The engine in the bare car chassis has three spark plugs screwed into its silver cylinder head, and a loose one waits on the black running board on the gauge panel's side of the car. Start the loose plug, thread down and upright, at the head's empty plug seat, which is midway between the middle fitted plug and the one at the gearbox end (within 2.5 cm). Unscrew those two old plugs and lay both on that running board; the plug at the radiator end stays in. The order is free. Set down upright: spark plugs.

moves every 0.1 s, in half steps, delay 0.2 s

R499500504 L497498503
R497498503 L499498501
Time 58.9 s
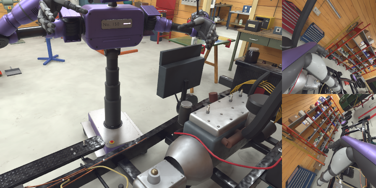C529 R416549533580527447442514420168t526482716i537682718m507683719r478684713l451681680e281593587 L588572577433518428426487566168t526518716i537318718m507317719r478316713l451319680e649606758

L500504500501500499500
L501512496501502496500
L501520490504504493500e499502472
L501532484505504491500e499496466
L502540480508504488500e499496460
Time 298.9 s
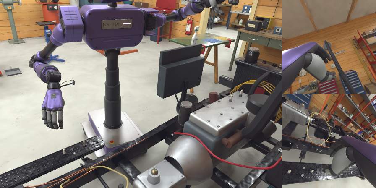C529 R371738563502600492523492403065t527536718i537628719m507627719r478629713l452632691e283679698 L661546662521547414460584537066t526464718i537372720m507373719r478371713l452368691e611585850

L529600437515500519500e575516417
L523606434518500519500e573512412
L516612433518500519500e570510410
L510618433521500519500e567506407
L502622433522500518500e566504406
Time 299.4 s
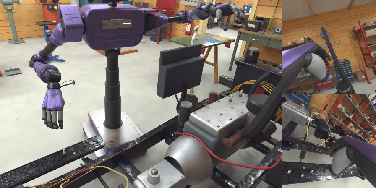C529 R371738563502600492523492403065t527536718i537628719m507627719r478629713l452632691e283679698 L668571646509560421446570547066t526464718i537372720m507373719r478371713l452368691e622588838

L495624435523502516500e562500402
L491624439525502515500
L487622447526502513500
L481618453526502510500
Re506512470 L477614460526502510500e543494404
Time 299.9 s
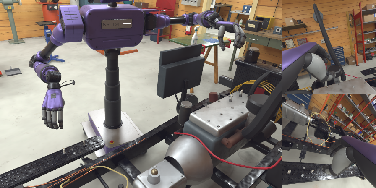C529 R371738563502600492523492403065t527536718i537628719m507627719r478629713l452632691e283679698 L667606629494576435438548562066t526464718i537372720m507373719r478371713l452368691e634589820

L476608467526502508500e538492407
L475606471527502506500e535486401
Re509512473 L475604474526502505500e532484407
L480584484521502503500e524488416
L481570494520502502500e520488426
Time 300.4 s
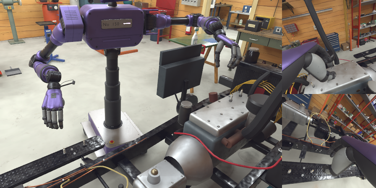C529 R371738563502600492523492403065t527536718i537628719m507627719r478629713l452632691e283678698 L661638619483588456436524573066t526464718i537372720m507372719r478371713l452368691e642588802

L483560495516502501500e517488429
L487552496514500499500e515486434
L489544500513500501500e513488436
L490530502510502501500e511490447
L494520503507502498500e509492449
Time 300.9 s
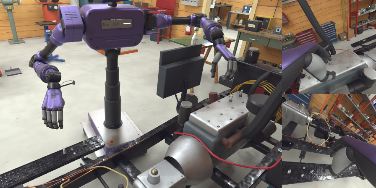C529 R371738563502600492523492403065t527536718i537628719m507627719r478629713l452632691e283679698 L656659616479594474437507578066t526464718i537372720m507372719r478371713l452368691e646585788

L496512502504500498500
hold
L497500503
hold
hold
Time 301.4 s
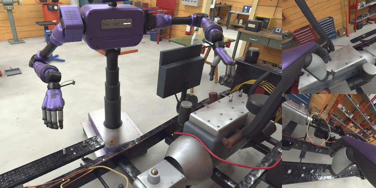C529 R371738563502600493523492403065t527536718i537628719m507627719r478629713l452632691e283679698 L655664617478595479438503578066t526464718i537372720m507372719r478371713l452368691e647584785

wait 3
L499498501
hold
L499500501
hold
hold
R506510508501500499500
R515522516503500494500
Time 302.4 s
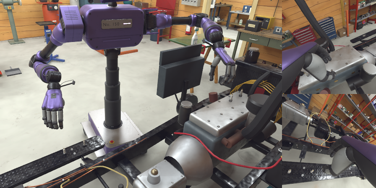C529 R371738563502600493523492403065t527536718i537628719m507627719r478629713l452632691e283679698 L655664616478595479438504578066t526464718i537372720m507372719r478371713l452368691e647584785

R524534525503500491500
R529542530503500491500
R537554537502500489500
R541562541504498487500
R546570548505498483500
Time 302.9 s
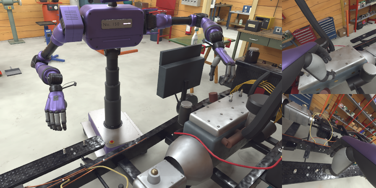C529 R377746568507600495523494403065t527536718i537628719m507627719r478629713l452632691e288681704 L655664617478595479438504578066t526464718i537372720m507372719r478371713l452368691e647584785

R548572548505500483500
R550576549505500483500
R550574549505500483500
R544572547505500483500 L499498501
R540570540504500484500
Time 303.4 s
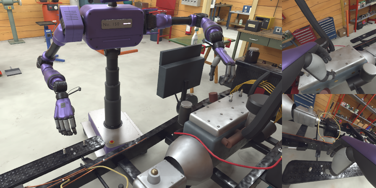C529 R391766580521598501523496403065t527536718i537628719m507627719r478629713l452632691e295684713 L655664617478595478438504578066t526464718i537372720m507372719r478371713l452368691e647584785

R529566530502500489500
R518560519501502493500
R507548510
R503536506
R500522503
